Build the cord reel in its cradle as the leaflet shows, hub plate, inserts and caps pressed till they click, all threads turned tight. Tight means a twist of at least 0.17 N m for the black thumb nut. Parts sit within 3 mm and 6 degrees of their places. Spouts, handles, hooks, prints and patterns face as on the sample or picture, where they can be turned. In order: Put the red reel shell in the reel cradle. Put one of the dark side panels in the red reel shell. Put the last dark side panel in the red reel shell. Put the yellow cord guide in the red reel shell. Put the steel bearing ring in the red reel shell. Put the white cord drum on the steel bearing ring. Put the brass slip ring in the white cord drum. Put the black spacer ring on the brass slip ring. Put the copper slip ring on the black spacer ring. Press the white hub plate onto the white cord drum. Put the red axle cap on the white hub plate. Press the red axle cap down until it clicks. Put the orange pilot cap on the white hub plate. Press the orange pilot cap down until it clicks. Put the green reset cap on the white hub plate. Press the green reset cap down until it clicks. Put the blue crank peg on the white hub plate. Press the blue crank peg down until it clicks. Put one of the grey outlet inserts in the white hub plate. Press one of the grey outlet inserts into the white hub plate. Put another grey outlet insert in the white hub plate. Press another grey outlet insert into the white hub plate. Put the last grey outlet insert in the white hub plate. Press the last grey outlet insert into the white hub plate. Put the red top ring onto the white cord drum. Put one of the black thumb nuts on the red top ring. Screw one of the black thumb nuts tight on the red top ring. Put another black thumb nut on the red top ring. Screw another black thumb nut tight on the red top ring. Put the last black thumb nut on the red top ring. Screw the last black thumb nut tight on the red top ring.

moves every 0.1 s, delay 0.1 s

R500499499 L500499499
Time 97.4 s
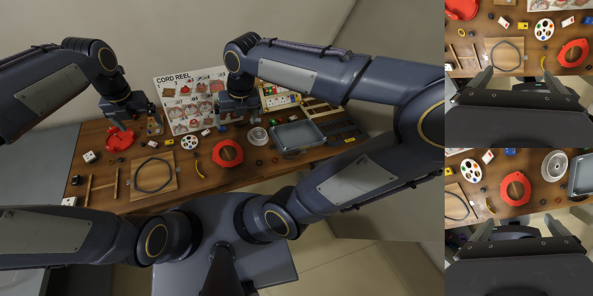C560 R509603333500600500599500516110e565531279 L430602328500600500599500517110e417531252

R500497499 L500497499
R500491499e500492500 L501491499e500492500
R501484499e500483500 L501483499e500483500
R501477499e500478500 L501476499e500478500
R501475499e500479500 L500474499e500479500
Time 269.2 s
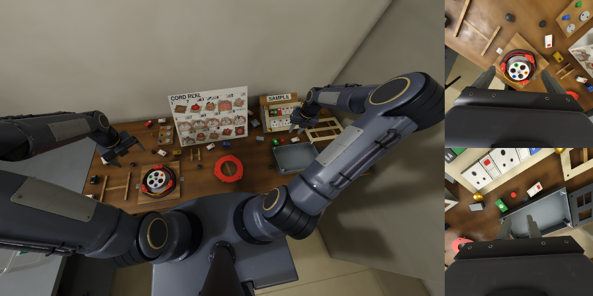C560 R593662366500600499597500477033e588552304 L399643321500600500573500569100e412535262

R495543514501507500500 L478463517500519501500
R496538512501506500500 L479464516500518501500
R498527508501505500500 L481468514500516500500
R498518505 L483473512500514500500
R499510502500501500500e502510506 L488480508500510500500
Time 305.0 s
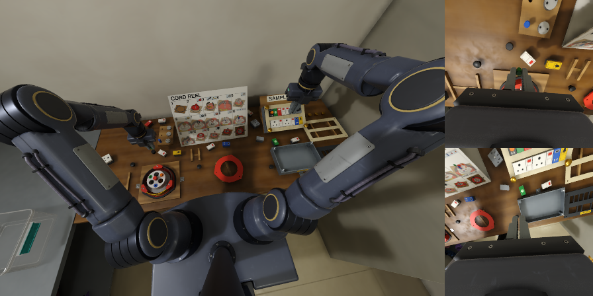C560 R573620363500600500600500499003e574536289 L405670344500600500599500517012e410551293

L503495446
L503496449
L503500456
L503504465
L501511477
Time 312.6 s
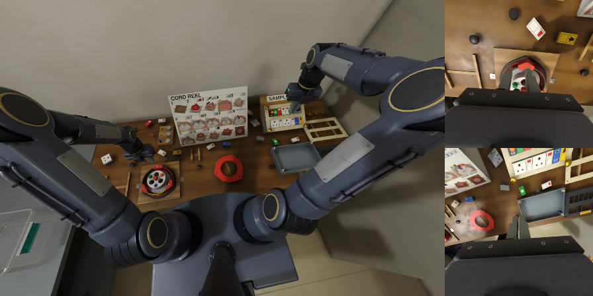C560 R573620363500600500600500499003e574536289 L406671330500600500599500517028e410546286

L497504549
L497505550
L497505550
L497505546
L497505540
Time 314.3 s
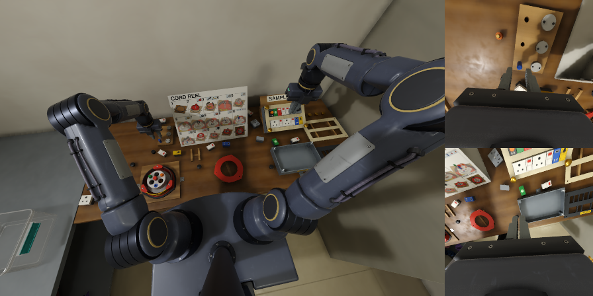C560 R573620363500600500600500499003e574536288 L403680370500600500599500517028e411570311

L501503499
L501508499
L501514499
L500516499
L500513499
L500508499
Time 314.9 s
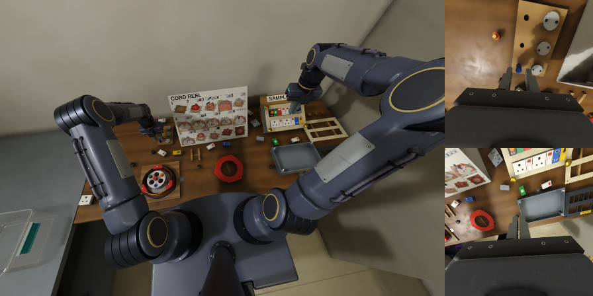C560 R573620363500600500600500499003e574536288 L403686370500600500599500517028e411573313

L500504499
hold
hold
L500499499500500500480
hold
hold
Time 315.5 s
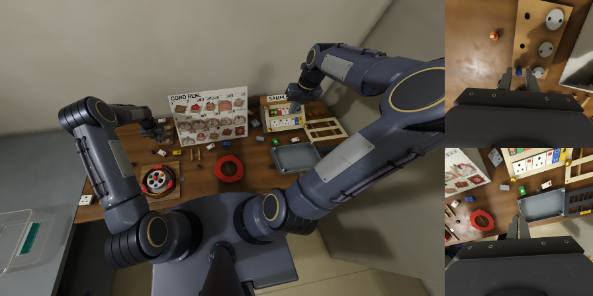C560 R573620363500600500600500499003e574536288 L403689370500600500599500517028e411575314

hold
hold
hold
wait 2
L500494499
L500486499
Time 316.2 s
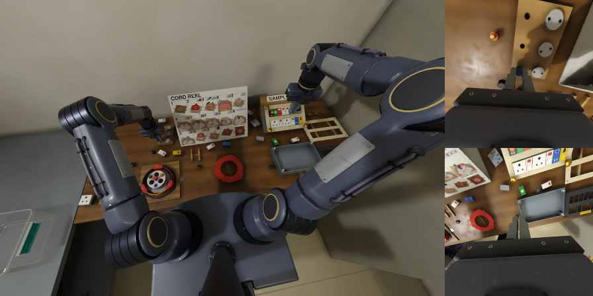C560 R573620363500600500600500499003e574536288 L403688370500600500599500517012e411575314

L500474498e497486491
L501465495
L502463486
L505468475
L506479463
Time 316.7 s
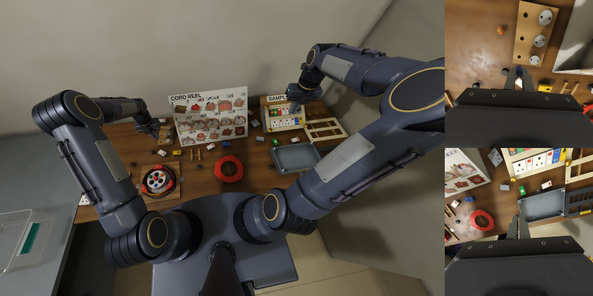C560 R573620363500600500600500499003e574536288 L404673366500600501599500517012e410565307

L507488453
L508494449
L509495448
L510495449
L509496448
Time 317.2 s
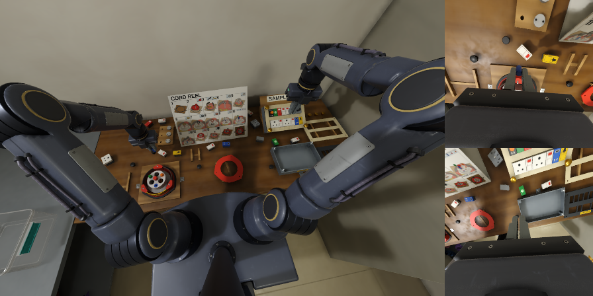C560 R573620363500600500600500499003e574536289 L409668340500600501599500517012e411549292

L509496448
L509496447
L509495448
L508496450
L507499456
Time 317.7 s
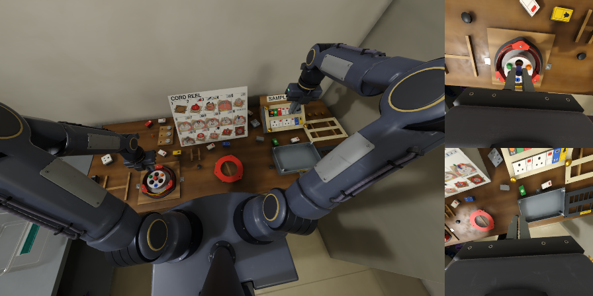C560 R573620363500600500600500499003e574536289 L414665312500600501599500517012e413539276

L506504465
L504511479
L502516489
L500514495
L500508498
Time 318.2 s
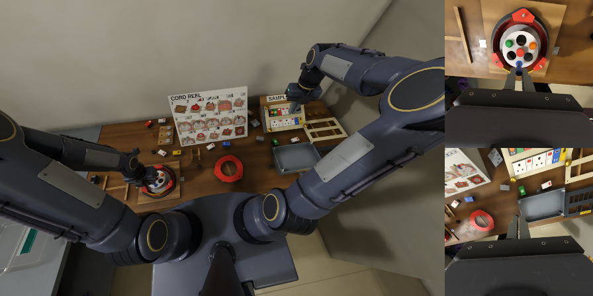C560 R573620363500600500600500499003e574536289 L416670299500600500599500517012e414537273

L500505499
L500504499
hold
L500501500
hold
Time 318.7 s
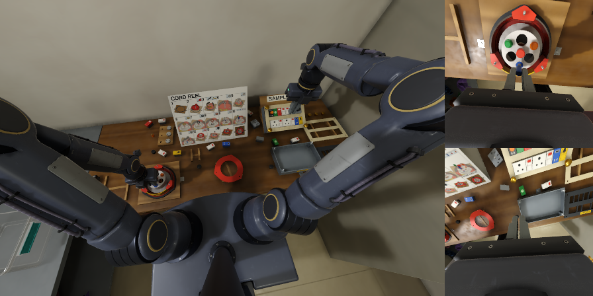C560 R573620363500600500600500499003e574536289 L416673299500600500599500517012e414539277

hold
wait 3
L500501499
L500502499
L501503499
hold
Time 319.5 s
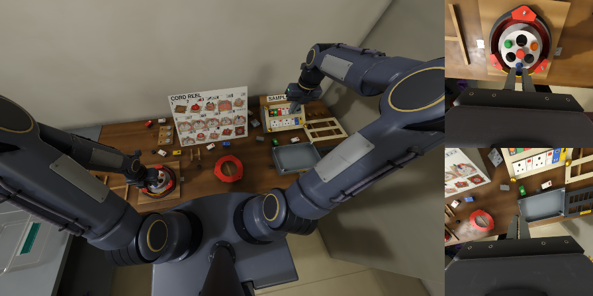C560 R573620363500600500600500499003e574536289 L416674299500600500599500517012e414539278

L500502499
L499502499
L499502499
L500503499
L500505499
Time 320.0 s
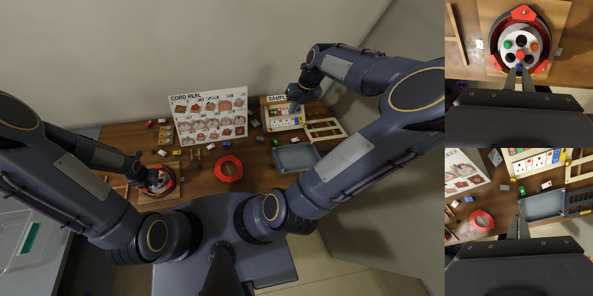C560 R573620363500600500600500499003e574536289 L416675299500600500599500517012e414540280

L500506499
L500505499
L500505499
hold
hold
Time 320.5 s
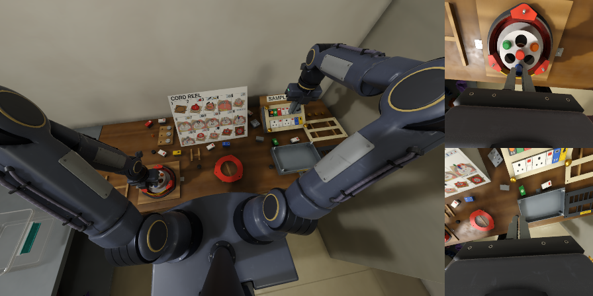C560 R573620363500600500600500499003e574536289 L416676299499600500599500517012e414541282

L499504499500501499510
L499504499500501499509
L499504499500500500500
hold
hold
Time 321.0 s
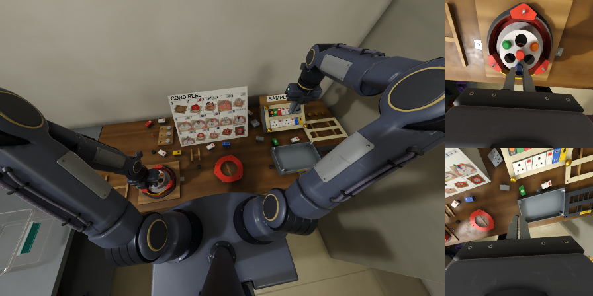C560 R573620363500600500600500499003e574537289 L416677299500600500599500517022e414542283

hold
hold
hold
hold
L500494499
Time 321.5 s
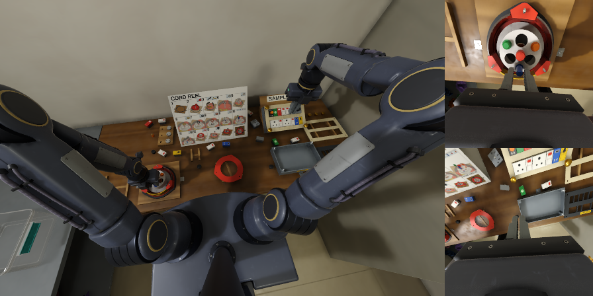C560 R573620363500600500600500499003e574536289 L416677299500600500599500517021e414542283

L500488499
L500485499
L500486499
L501492499
hold
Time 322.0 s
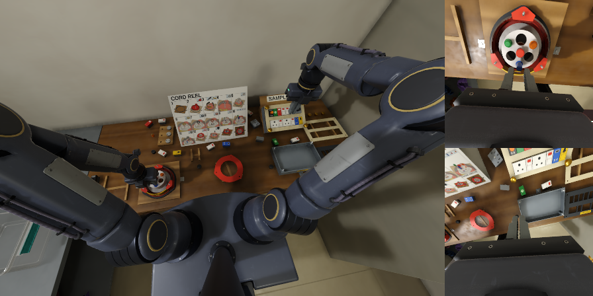C560 R573620363500600500600500499003e574536289 L416671299500600500599500517021e414538276

hold
L499499499500500500485
hold
hold
hold
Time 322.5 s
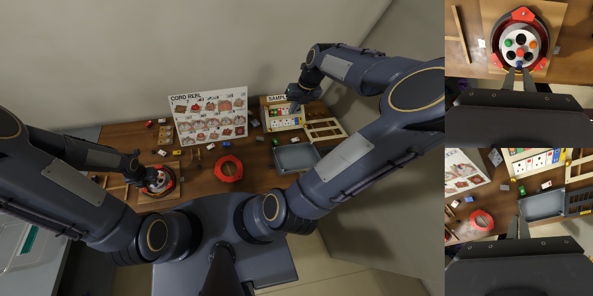C560 R573620363500600500600500499003e574536289 L416671299500600500599500516010e414538275

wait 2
L500500499
L500503500
L500506500
L500509500
L500510499
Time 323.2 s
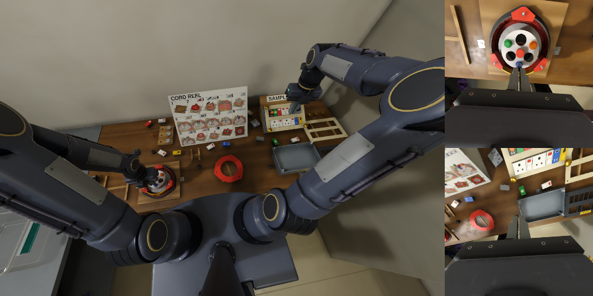C560 R573620363500600500600500499003e574536289 L416672299500600500599500517003e414539277

L500512499
L500515499
L499514501
L499514501
hold
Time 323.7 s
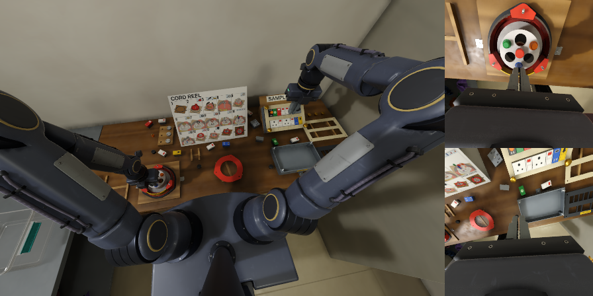C560 R573621364500600500600500499003e573537290 L416675300500600500599500516003e413540281

hold
hold
L499508501
L498502502
L499491505
L499481510
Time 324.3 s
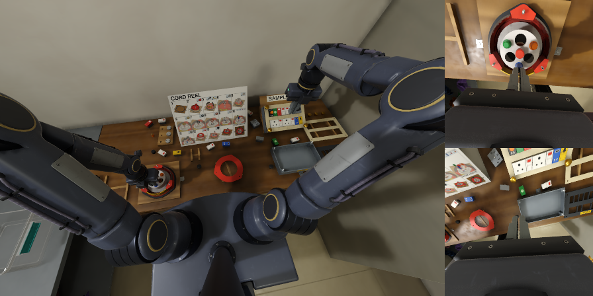C560 R573620363500600500600500499003e574536289 L416674300500600500599500517003e414540279

L500482519500502500500
L500491530500503500500
L499501541500504500500
L498505549500504500536
L499506551500504500500
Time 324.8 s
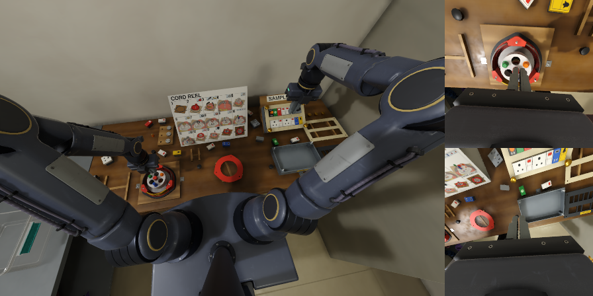C560 R573620363500600500600500499003e574536289 L416669316500600500599500512003e413540279

L499506550501504500500
L499507551501504500500
L499507549501504500500
L499506549501504500500
L499506550501504500500
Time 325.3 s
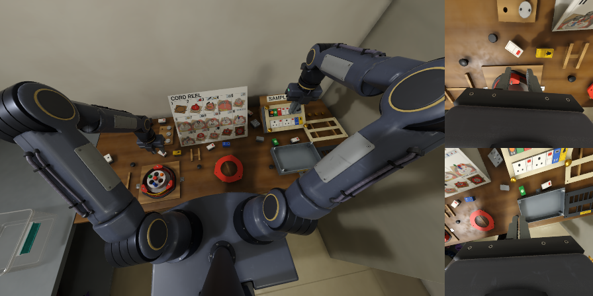C560 R573620363500600500600500499003e574536289 L415673344500600500600500504039e413551295

L499506550500504500500
L499507548500504500500
L498511541501504500500
L499516530501503500500
L499518517
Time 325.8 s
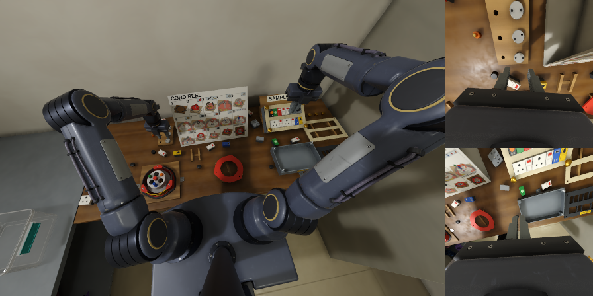C560 R573620363500600500600500499003e574536288 L415678369500600499600500497039e413566309

L499517506
L499511501
L500506499
L500502499
L500501499
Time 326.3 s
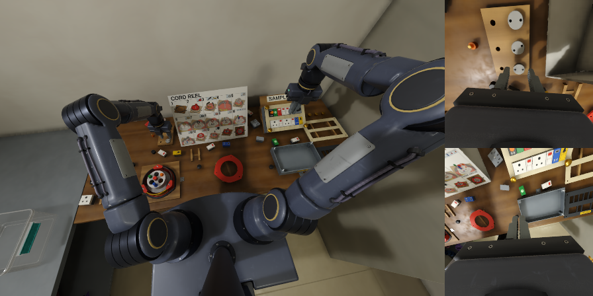C560 R573620363500600500600500499003e574536288 L414685372500600500600500496039e414573314

hold
hold
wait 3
L500501499500499500500
L500504499500497500500
L500506499500495500500
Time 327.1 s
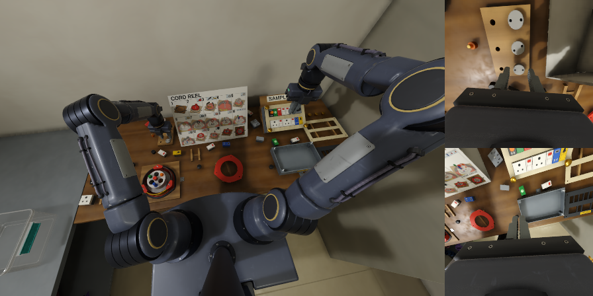C560 R573620363500600500600500499003e574536288 L414686372500600500600500497039e414574315

L500507499501493500500
L500509499501495500500
L500510499500498500500
L500509500500499500500
L500507499
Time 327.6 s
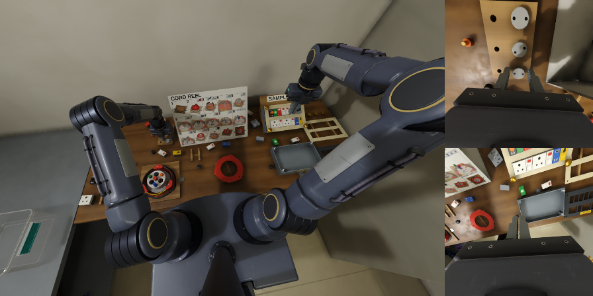C560 R573620363500600500600500499003e574536288 L415691372500600500600500505039e415576316

L500503499
hold
L500500499500500500484
hold
hold
hold
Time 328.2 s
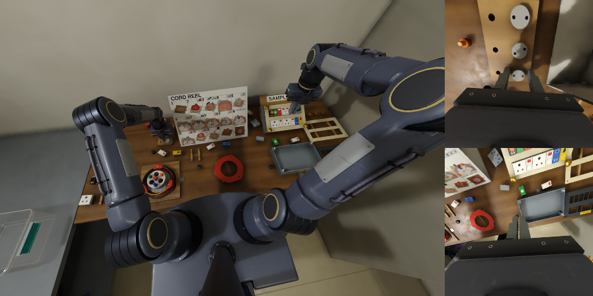C560 R573620363500600500600500499003e574536288 L415692372500600500600500506035e415578317

hold
hold
L500499499500500500494
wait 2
L500494499
L500486499
L500474499e496486491
L499465496e496480487
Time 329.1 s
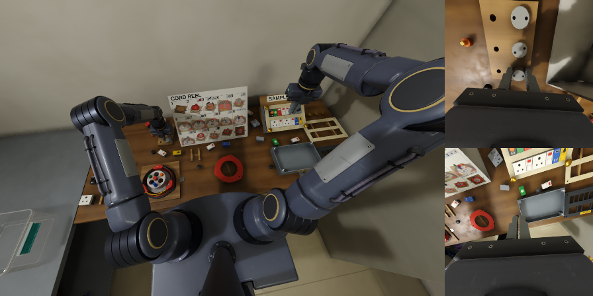C560 R573620363500600500600500499003e574536288 L415690372500600500600500506027e415576316

L499463487
L500466477500499500500
L499474464500498500500
L498484454500497500500
L499490450500497500500
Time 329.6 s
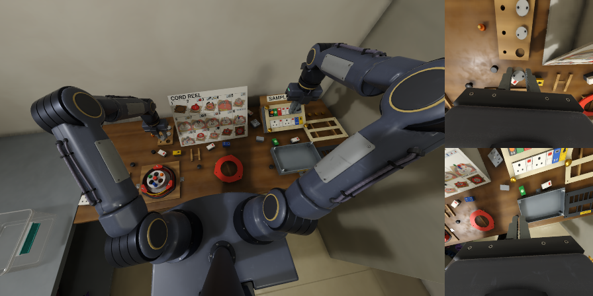C560 R573620363500600500600500499003e574536288 L414672363500600500600500507027e413560305

L499492449499497500500
L499493449499497500500
L499493449500497499500
L498492448500497499500
L498493450499497500500
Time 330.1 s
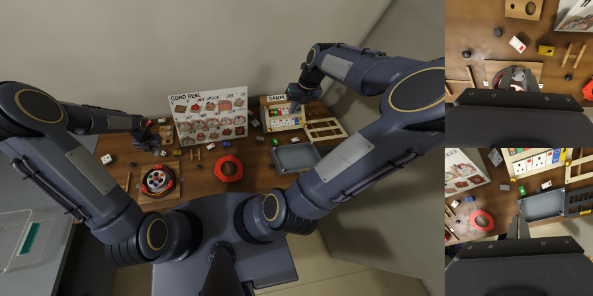C560 R573620363500600500600500499003e574536288 L414668336500600501599500513027e412546288

L499497457
L500503468500498500500
L499510480
L499515491
L500513496
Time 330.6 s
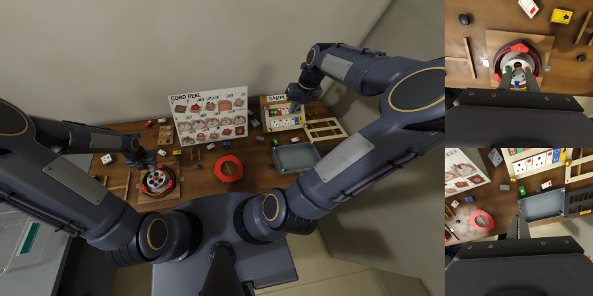C560 R573620363500600500600500499003e574536289 L413668316500600501599500517027e412541279

L500508498
L500504499
L500503499
L500503500
hold
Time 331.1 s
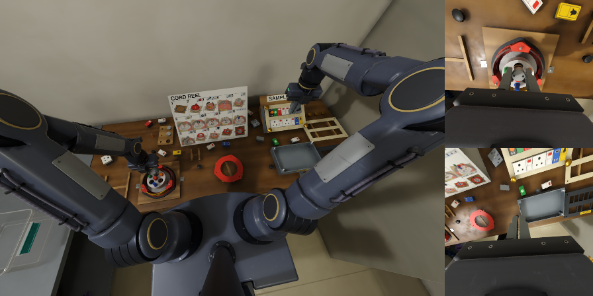C560 R573620363500600500600500499003e574536289 L413673315500600500599500517027e411543283

L500500499
hold
hold
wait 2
L499501500500499500500
L499503500500498500500
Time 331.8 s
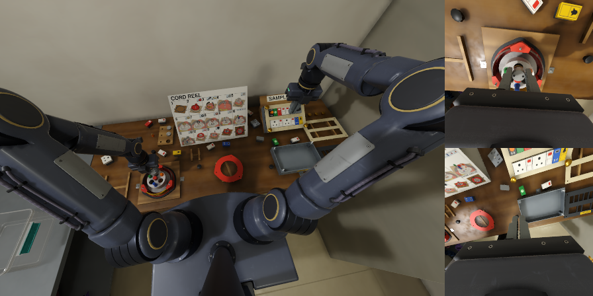C560 R573620363500600500600500499003e574536289 L413674315500600500599500517027e411543283

L499505499
L500506499
L500505499
L500503500
L500502499
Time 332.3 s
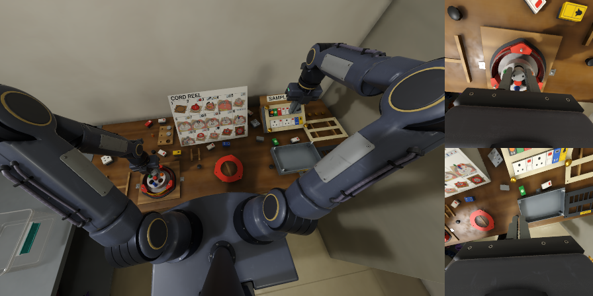C560 R573620363500600500600500499003e574536289 L413676315500600500598500519027e411545286

L500502499
L500502499
L500502499
L500502499
L500503499
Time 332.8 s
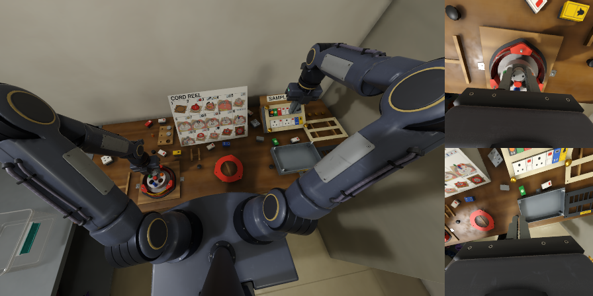C560 R573620363500600500600500499003e574536289 L413678316500600500598500519027e411546287

L500505499
L500507499
L500504499
L500503499
hold
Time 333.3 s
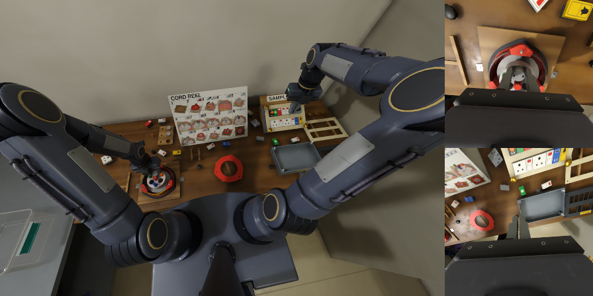C560 R573620363500600500600500499003e574536289 L413680316500600500598500519027e411547290

hold
hold
L500500499500501500500
L501500499500502500500
L501500499500502500500
hold
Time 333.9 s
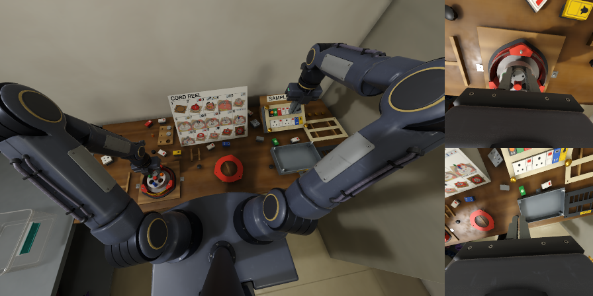C560 R573620363500600500600500499003e574536289 L413680316500600500598500517027e411547290

L500500499
hold
L500500499500500500510
L500500499500500500505
hold
hold
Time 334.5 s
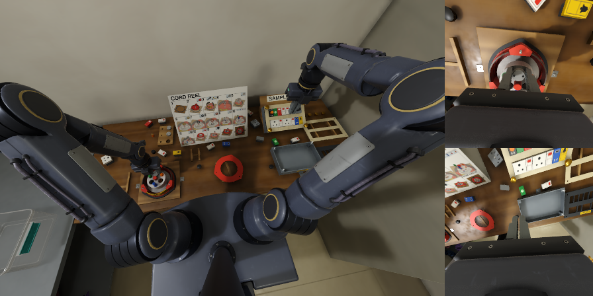C560 R573620363500600500600500499003e574536289 L413680316500600500599500516034e411547290

hold
hold
hold
hold
L500496499
L500493499
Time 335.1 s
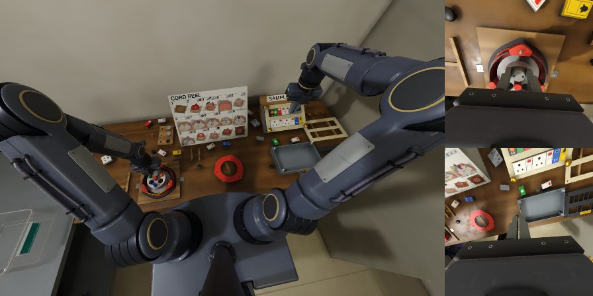C560 R573620363500600500600500499003e574536289 L413680315500600500599500516032e411547290

L500492499
L500493499
hold
hold
L500499499500500500474
